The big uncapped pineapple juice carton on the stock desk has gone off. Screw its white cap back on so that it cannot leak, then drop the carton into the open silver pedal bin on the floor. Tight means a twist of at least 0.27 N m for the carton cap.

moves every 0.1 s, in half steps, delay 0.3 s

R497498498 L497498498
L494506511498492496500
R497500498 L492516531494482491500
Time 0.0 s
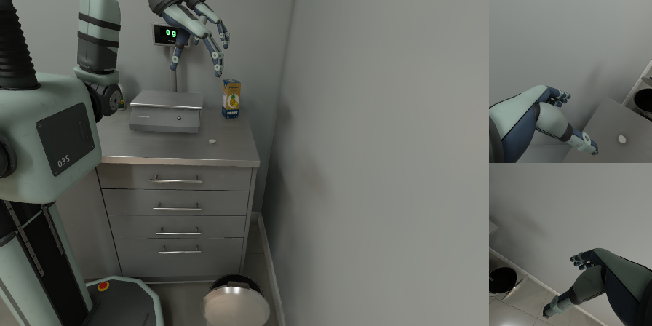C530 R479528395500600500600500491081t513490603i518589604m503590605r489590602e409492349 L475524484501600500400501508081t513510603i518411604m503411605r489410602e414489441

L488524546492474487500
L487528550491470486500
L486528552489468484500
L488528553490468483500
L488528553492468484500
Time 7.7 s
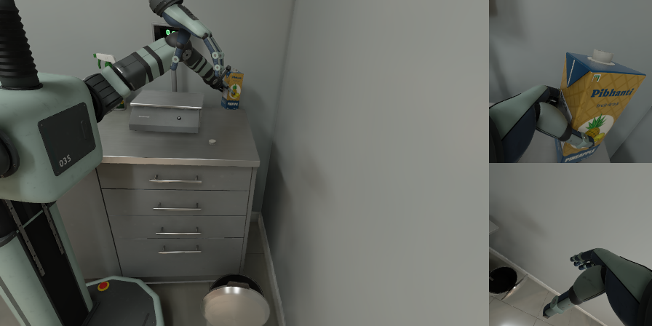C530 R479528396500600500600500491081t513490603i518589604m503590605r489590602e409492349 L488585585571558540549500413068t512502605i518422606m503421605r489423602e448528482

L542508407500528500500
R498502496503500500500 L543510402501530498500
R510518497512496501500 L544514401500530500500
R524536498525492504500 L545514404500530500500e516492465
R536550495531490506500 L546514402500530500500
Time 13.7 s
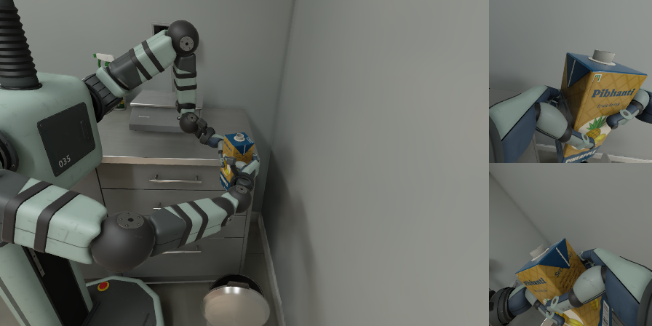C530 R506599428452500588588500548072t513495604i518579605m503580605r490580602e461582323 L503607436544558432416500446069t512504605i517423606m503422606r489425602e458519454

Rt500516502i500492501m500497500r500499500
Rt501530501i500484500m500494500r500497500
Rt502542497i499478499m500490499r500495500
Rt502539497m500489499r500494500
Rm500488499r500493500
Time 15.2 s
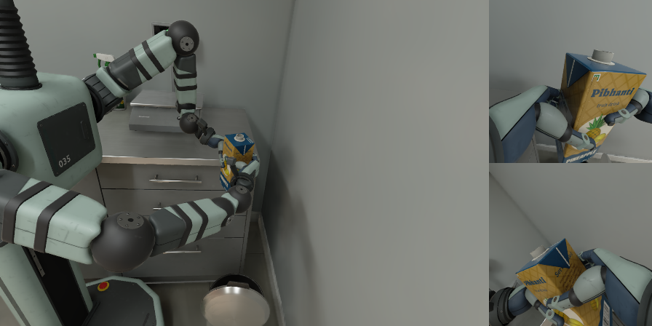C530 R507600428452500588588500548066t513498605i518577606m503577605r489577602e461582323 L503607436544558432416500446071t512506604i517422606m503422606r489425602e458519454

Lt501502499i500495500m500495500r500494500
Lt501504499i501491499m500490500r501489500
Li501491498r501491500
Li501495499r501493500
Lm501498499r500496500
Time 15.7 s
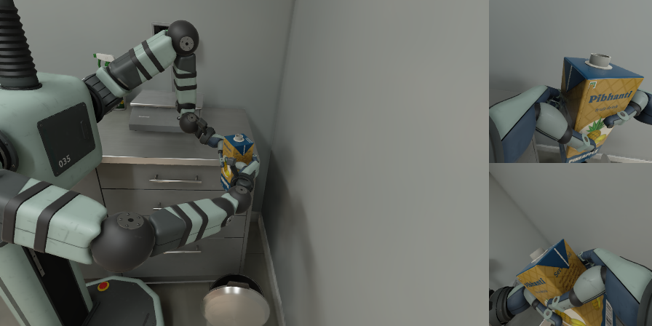C530 R506600428452500588588501548066t511499605i517577606m503577605r489578602e461582323 L503607436544558431416500446077t512507604i517418606m503418606r488420603e457519454

hold
hold
hold
hold
hold
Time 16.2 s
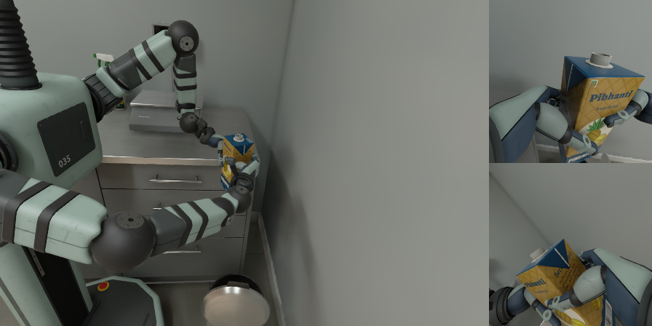C530 R506600428452500588588500548066t511499605i517577606m503577605r489578602e461582323 L503607436544558431416500446081t512511603i518411604m503410605r489410603e457519454

hold
hold
hold
hold
hold
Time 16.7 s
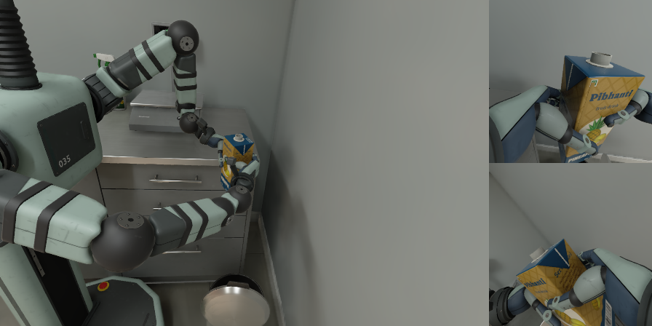C530 R506600428452500588588500548066t511499605i517577606m503577605r489578602e461582323 L503607436544558431416500446081t512511603i518411604m504410605r489410603e458519454

hold
hold
hold
L492492511
L482482531
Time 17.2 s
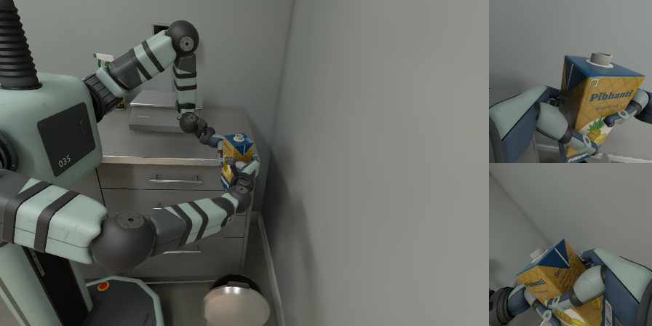C530 R506600428452500588588500548066t511499605i517577606m503577605r489578602e461582323 L503607436544558431416500446081t512511603i518411604m504410605r489410603e458519454

Rt504537497 L473474550e464482551
L468470559e448476563
L468472559505498504500e452466531
L469474554513494512500
L473476550520490520500
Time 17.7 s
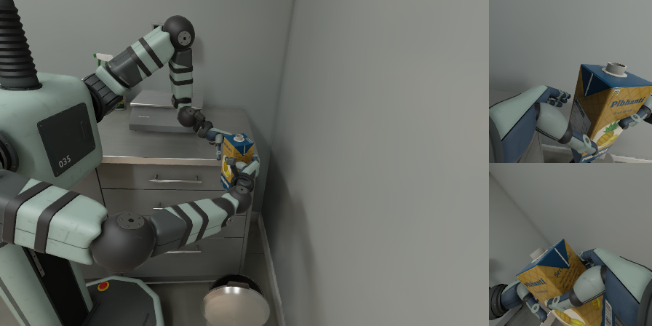C530 R507600428452500588588500548066t512499605i517577606m503577605r489578602e461582323 L499603444544558431416500446081t512511603i518411604m504410605r489410603e453516461

L476478549525486524500
R498496496500502500500 L476478552528486523500
R496496499498502499500 L475478556526486525500
R494496501495502496500 L475480556526486525500
R496494502495504496500 L475482554526486525500
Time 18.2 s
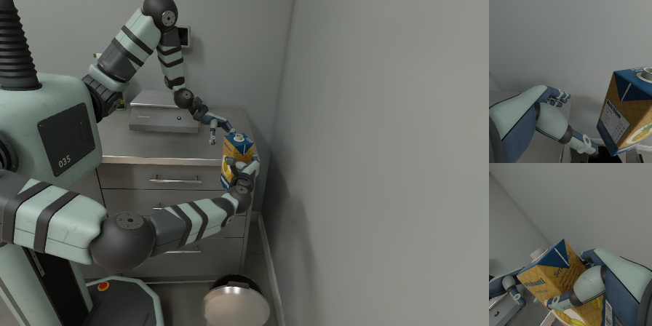C530 R507600428452500588588500548066t512499605i517577606m503577605r489577602e461582323 L492598459539574445421497439081t512511603i518411604m504410605r489410603e443504454

R497494500497504498500 L477484550528486526500
R496496499497502498500 L478488546526486525500
R496496499495502496500e500500497 L478492546526486525500e520522437
R496496499495504496500 L480494547528488523500e524528445
R496496499497504498500 L478502553526488522500
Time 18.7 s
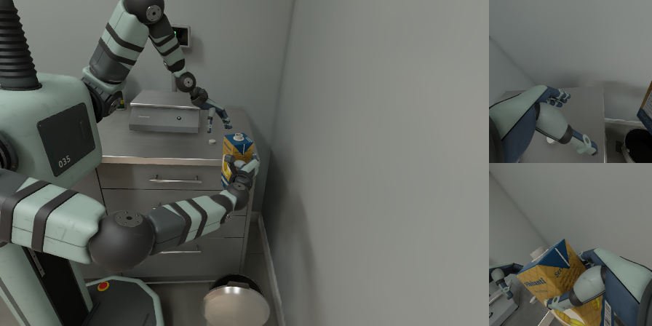C530 R506599429454504589589500546066t512499605i517577606m503577605r489577602e461580322 L486594475525592470430495428081t512511603i518411604m504410605r489410603e440500432

R496496499497502498500 L472510564523488522500
R496496499497502498500 L472516561518490519500
R497496500 L478516546515492514500
L484514528511494508500
R497496498500500500500 L492506514506498505500
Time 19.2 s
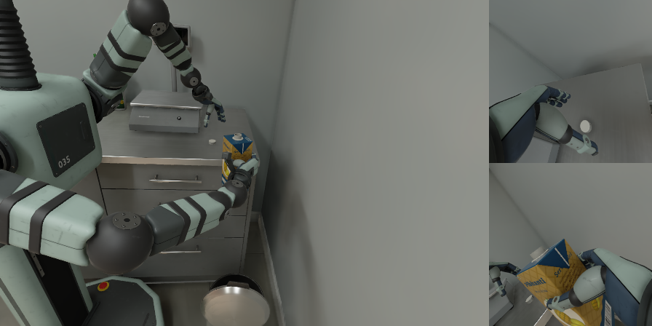C530 R506600429457509590590500544066t512499605i517577606m503577605r489577602e461580321 L479595491506600493440498420081t512511603i518411604m504410605r489410603e446505422

L495502504503500502500
hold
hold
hold
hold
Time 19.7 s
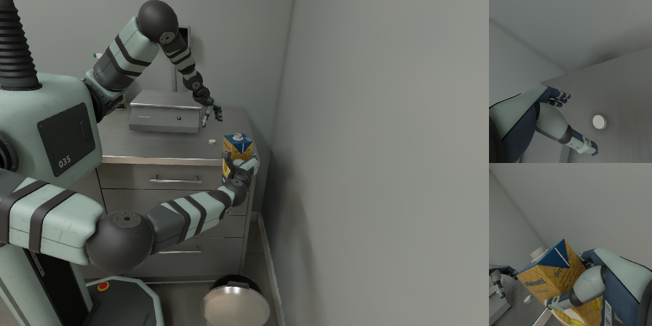C530 R506600429457510590590500543066t512499605i517577606m503577605r489577602e461579321 L477598497500600500443500418081t512511603i518411604m504410605r489410603e450509423

R497494498
hold
R497494498
hold
hold
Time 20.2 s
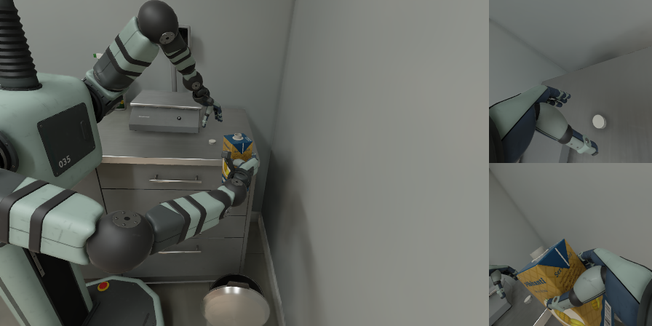C530 R506600429457510590590500543066t512499605i517577606m503577605r489577602e461579321 L477598497500600500443500418081t512511603i518411604m504410605r489410603e450509423

L497512500t500491501i500503501m500504500r500503500
R497496498502500501500 L497526500t500488501i500507501m500508500r500507500
R497496500 L497536500t500486501i500510501m500511500r500510500
R497496500503500500500 L498538499t500488500i500510500m500511500r500511499
R496496499503500500500 L498538499t500494500i500510499m500511500r500511500
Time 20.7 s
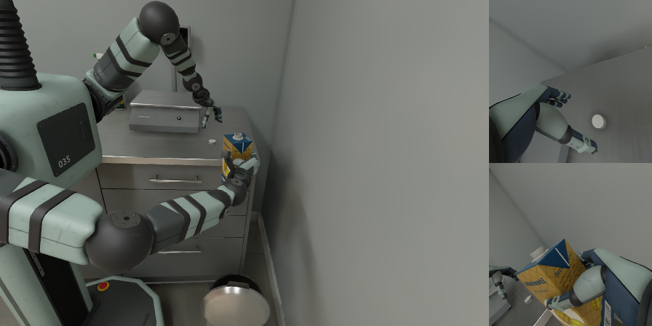C530 R506599429457510590590500543066t512499605i517577606m503577605r489577602e461579321 L477600498500600500443500418081t512507604i518412605m504412605r489412603e451510423

R497498498 L497536500t500494500i500510500m500505500r500510500
R497496498502500501500 L497532500i500505500m500505500r500505500
L498528499i500501500m500501500r500504500e522528504
R496496499503500500500 L498522499t501491500i500504500m500503500e519526502
L498516499t500499500i500501500m500501500
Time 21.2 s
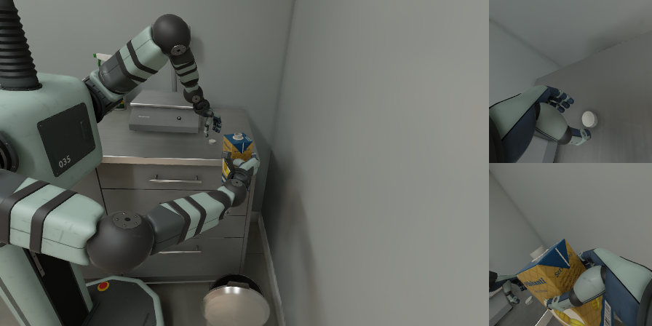C530 R506599430457509590590500543066t512499605i517577606m503577605r489577602e461580321 L477610498500600500443500418052t512493604i518429605m504427605r489428602e457516427

L496514499t500498500i500502500
L496514499t500504500i500499500m500502500
Rt503536497i499478498r501492501 L497514498
L497514498t500502500
L497512498
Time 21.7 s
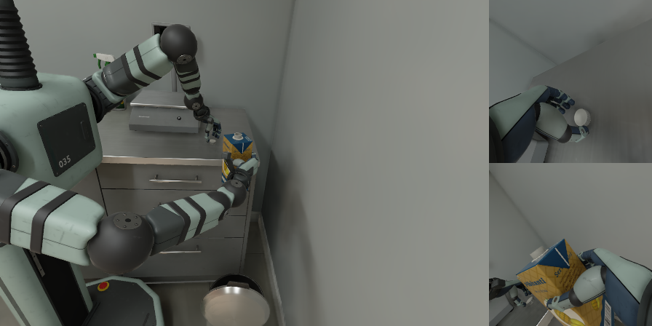C530 R506599430457508590590499543066t512499605i517577606m503577605r489577602e461580321 L477616498500600500443500418045t513488604i518431605m504429605r489430602e461521429

L497512498
Rr501494500 L497508498
hold
hold
hold
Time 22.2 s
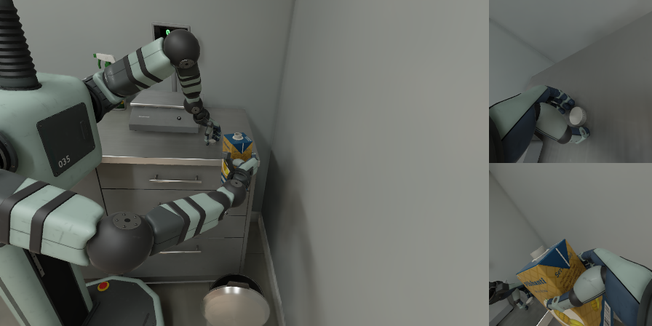C530 R506599430457508590590499543066t512498605i516577605m503577605r489577603e461580321 L477619498500600501443501418047t513490604i518431605m504431605r489430602e462523429

Lm499500501
R499498502
Lt500501501
L497508498
hold
